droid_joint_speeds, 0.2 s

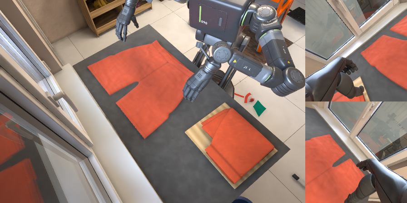R joints 50 82 -9 135 -99 92 -134, 382 -329 259, 0 0 -100, 100 0 0, 96, tips 15 -12 123, 21 106 124, 4 106 125, -13 107 122, -28 104 102. L joints 86 44 -60 119 62 -89 48, 494 126 211, 0 0 -100, -94 33 0, 52, tips 15 -15 124, 21 -81 125, 4 -83 125, -12 -81 122, -27 -84 109. Torso joints 187. Base. Camera 980 334 1009, -37 -36 -86, -59 80 -8

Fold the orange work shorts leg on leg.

[0.00, 0.00, 0.00, 0.00, 0.00, 0.00, 0.00, 0.00, 0.000, 0.000, 0.000, 0.000, 0.000, 0.000, 0.000, 0.000, 0.000, 0.000, 0.000, 0.000, 0.000, 0.000, 0.000, -0.12, 0.05, 0.01, 0.18, 0.14, 0.21, -0.36, 0.54, 0.003, -0.051, -0.008, 0.000, 0.041, -0.003, 0.000, 0.032, -0.002, 0.000, 0.014, 0.000, -0.004, 0.017, 0.002, 0.000, 0.000, 0.000, 0.00]
